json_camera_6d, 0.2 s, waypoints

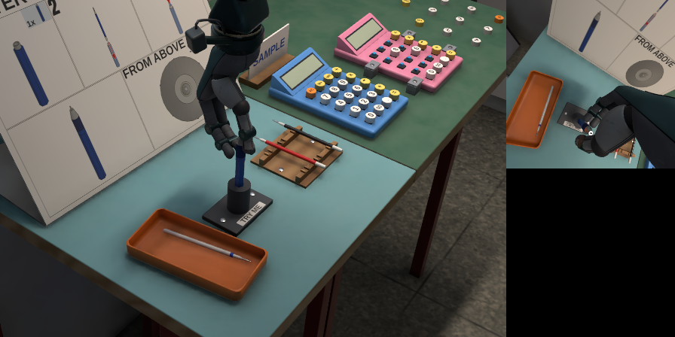R -18 -30 1016, 33 93 15, -52 5 85, 26, tips 15 26 124, 22 67 125, 4 67 125. Camera 735, 5 -77 -63
{"arm": {"position": [-0.018, -0.030, 1.016], "rotation": [-0.789, 0.356, -0.501, -0.520, 0.047, 0.853], "gripper": 0.026, "thumb": [0.015, 0.026, 0.124], "index": [0.022, 0.067, 0.125], "middle": [0.004, 0.067, 0.125]}}

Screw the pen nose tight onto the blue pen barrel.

{"arm": {"position": [-0.018, -0.029, 1.015], "rotation": [-0.406, 0.561, -0.721, -0.759, 0.232, 0.608], "gripper": 0.026, "thumb": [0.016, 0.027, 0.125], "index": [0.022, 0.067, 0.125], "middle": [0.004, 0.067, 0.125]}}
